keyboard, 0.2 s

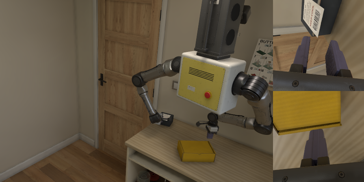R 594 928 1461, 0 100 0, -4 0 100, 0. L 258 952 1740, 37 46 81, -19 89 -42, 30. Base. Camera 1076, 2 38 93, 100 -6 0

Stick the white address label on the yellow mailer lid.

L> d8 f16 w15 i6 l3
